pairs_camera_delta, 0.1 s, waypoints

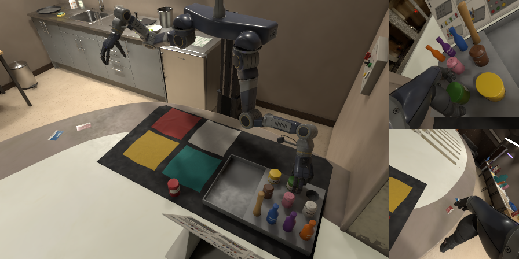R -441 -395 1357, 4 74 67, -69 50 -52, 96, tips 15 -12 123, 21 106 124, 4 106 125, -13 107 122, -28 104 102. L 443 236 1079, 4 74 67, 20 -66 73, 76, tips 15 -1 124, 24 -92 125, 6 -92 125, -10 -40 66, -22 -40 59. Base. Camera 989, -4 -74 -67

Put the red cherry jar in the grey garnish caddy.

R: position x=+0 y=+0 z=+0 rotation rx=+0.2 ry=+0.0 rz=+0.0 | L: position x=-1 y=-17 z=-16 grip=+5 thumb thumb_x=+0 thumb_y=+2 thumb_z=+0 index index_x=+0 index_y=-2 index_z=+0 middle middle_x=+0 middle_y=-2 middle_z=+0 ring ring_x=+0 ring_y=+0 ring_z=+0 little little_x=+0 little_y=+0 little_z=+0 | base forward=+0 left=+0 turn_left=+0.0
